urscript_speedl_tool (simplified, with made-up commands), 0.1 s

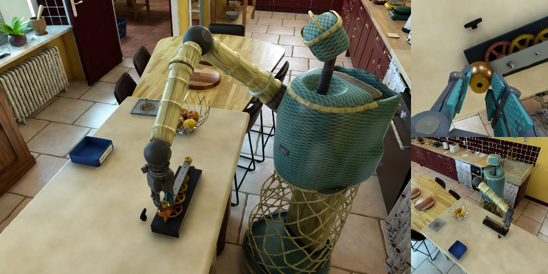R -155 862 734, 0 100 -1, 80 1 60, 33. Base. Camera 1037, 0 61 79, 100 0 0

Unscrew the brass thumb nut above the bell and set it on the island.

speedl(in_tool([0.002, 0.006, 0.000, -0.01, 0.00, -1.87]), a=5)
rq_move(220)
set_base([0.000, 0.000, 0.00])
